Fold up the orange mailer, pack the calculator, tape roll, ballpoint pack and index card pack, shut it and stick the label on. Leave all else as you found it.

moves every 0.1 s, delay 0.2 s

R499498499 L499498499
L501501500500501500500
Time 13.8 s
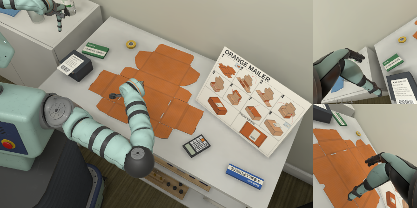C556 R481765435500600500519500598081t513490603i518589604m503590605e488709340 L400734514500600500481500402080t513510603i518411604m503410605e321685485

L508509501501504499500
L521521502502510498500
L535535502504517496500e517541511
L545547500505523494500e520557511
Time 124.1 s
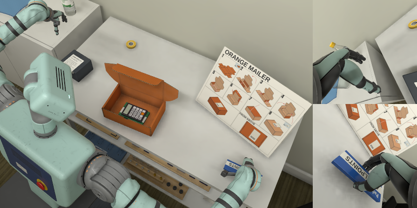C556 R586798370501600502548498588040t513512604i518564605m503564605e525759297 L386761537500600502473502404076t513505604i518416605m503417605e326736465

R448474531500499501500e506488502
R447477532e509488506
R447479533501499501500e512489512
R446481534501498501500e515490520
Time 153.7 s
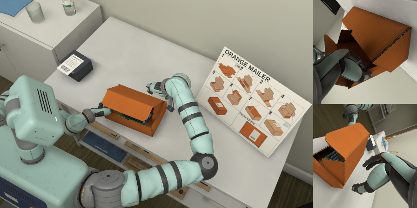C556 R501762437513596526411500545054t513506604i518572605m503572605e537734349 L450784447522506597402500522000t513470604i518461604m504459603e351770438

R482509494496499502500 Lt501486495i499510495
R486509492497500502500 Lt500498499i500502499m500500499
R489506494497500502500 Lt500501500i500499500m500499500
R494502496 Lt500502500m500498500
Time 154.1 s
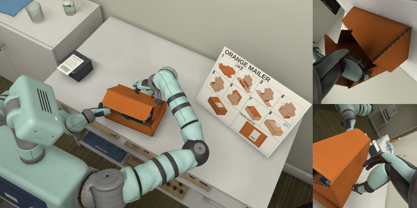C556 R489767440507599515409500541054t513506604i518572605m503572605e533736359 L450784447522507597403500522000t513470604i517460604m504458603e351770438

R498500498500500500500 L498499496t501500500i501500500m500499500
L493498488500499500500t500501500i501500500m500499500
R499499499i501501500 L489497480501498500500t500505500i501493500m500493501
Ri501501500 L486498475501497499500t500511500i501479500m500486501e498515489
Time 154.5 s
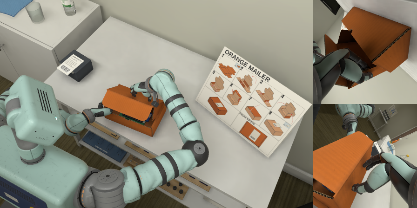C556 R486769438506599513409500541053t513506604i517571605m503572605e532737359 L450784446522507597402500522002t512473604i517458605m504457603e351770438

L480498476501496499500t500512500i500477498m500485501e493513488
L469499487500495500500t500507500i500485500m500487501e479506490
Ri501501500 L462499505494495501500i499495500e466493496
L466499532483495502500e462474509
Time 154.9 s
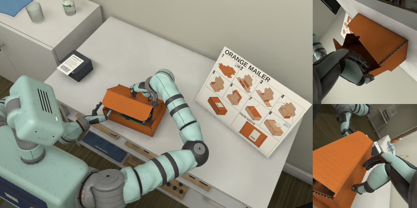C556 R486769438505599513409500541054t513506604i517572605m503572605e532737359 L443784437518506598402500518024t512481604i519443605m504446604e349776433

L477493548473496504500e468453521
L493481545466501506500e482436530
L504469534462504506500e493426531
L510462522462506507500e500425525
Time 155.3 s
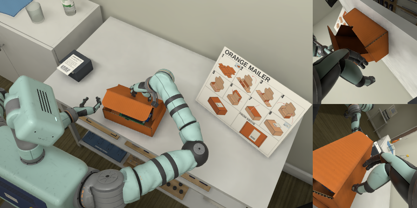C556 R486769439506599513409500541054t513506604i518572605m503572605e532737359 L429783451511536593401499512033t512484604i518438605m504438605e332757440

L513456508464508507500
L517449490468510506500
Ri500501501 L522453473474511505500
L529471459483509504500
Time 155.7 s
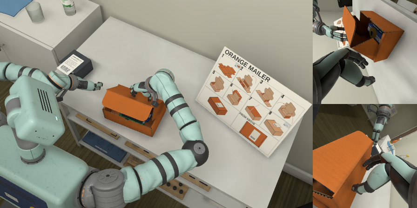C556 R486769439506599513409500541054t513506604i518573605m503572605e532737359 L433771458512576564402498521033t512484604i518438605m504438605e333734447

L533490452490507503500
L534501451494506502500
L531507456498506501500
L525516467502505499500
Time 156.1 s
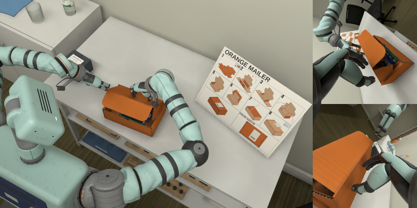C556 R486769438506599513409500541054t513506604i518573606m503572605e532737359 L447758438514592538406500535033t512484604i518438605m504438605e353723453

Ri501500499 L517518478503503498500
L507510489502502498500
Ri501499499
hold
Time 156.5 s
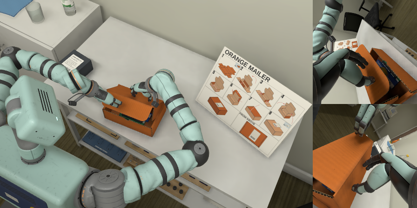C556 R486769438505599513409500541055t513506604i518573606m503572605e532737359 L457764426516591538408500540033t512484604i518438605m504438605e364727453

L499499500
hold
hold
R500499499 L500499500
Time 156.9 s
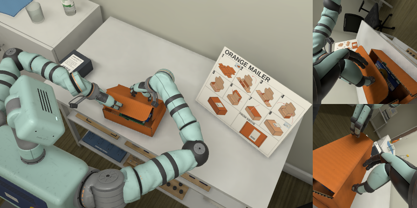C556 R486769438506599513409500541054t513506604i518573605m503572605e532737359 L457765426518590539409500541033t512484604i518438605m504438605e364728453

Ri500498500
R500499499i500498501 L500499499
hold
hold
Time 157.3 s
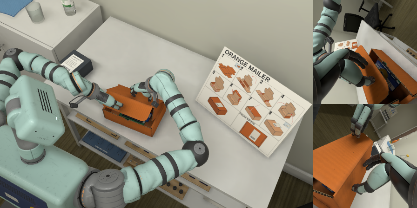C556 R486769438506599513409500541054t513506604i518573605m503572605e532737359 L457765426518590539409500541033t512484604i518438605m504438605e364728453

R500499498 L500508500503500499500
R500500497 L501518502506500498500
R499501497 L502522504509500496500
R498501496 L502523504511500495500
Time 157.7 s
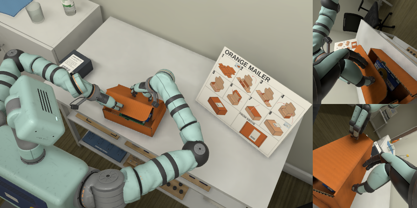C556 R486769438505599513409500541054t513506604i518573606m503572605e533737359 L458768427519589541409500541033t512484604i518438605m504438605e364730453

R497502495 L501521504512500494500
R497503495 L501517504513500494500
R497504495i500501499 L501514504512500495500m499499501
R497506494 L501513503510499495500m499498501
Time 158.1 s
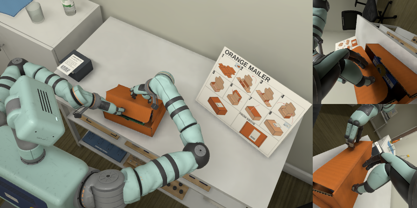C556 R486771437506599513409500541054t513506604i518571606m503572605e533738358 L459778429525579555409500541033t512484604i518438605m504439604e364741452

R496508493 L499515500509499496500
R496509493i501501500 L498515497508500497500
R496510493 L498513496506500498500m499498502
R496510493 L497507495
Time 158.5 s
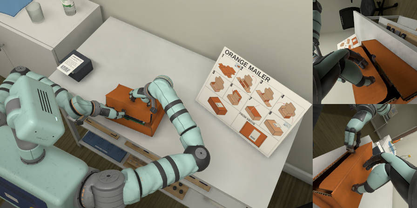C556 R485774434506599513409500541054t513506604i517572605m503572605e534739356 L459784430530568567409500541033t512484604i518438605m503439605e363750449

R498506495 L494496494496501502500
R498503497i502501501 L492487493489502505500m500498501
R498506496498499500500 L491483494486502506500m500499500
R497511494496499501500 L490484494486502506500m501500499
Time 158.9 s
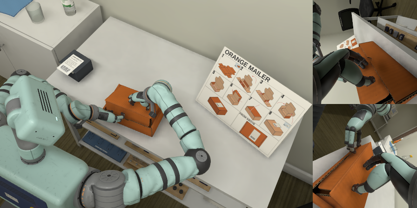C556 R484778432505599513409499541054t513506604i517572605m503572605e534742354 L457786427530569566409500542033t512484604i518438605m503437606e362754448

R496515493494500502500i502500500 L493489495491501504500m500501499
R496517493493500503500 Lm500501499
R498516495494500503500
R498514496495500502500
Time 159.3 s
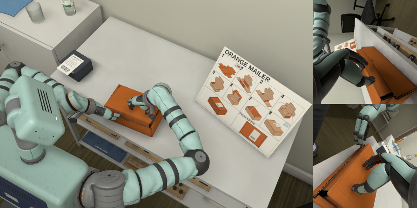C556 R482783430503600506409500541054t513506604i518573606m503572605e534744354 L454781425526581553410500544033t512484604i518438605m503437606e360745451

R498510497
R499506499
Ri500499500
Ri499499500
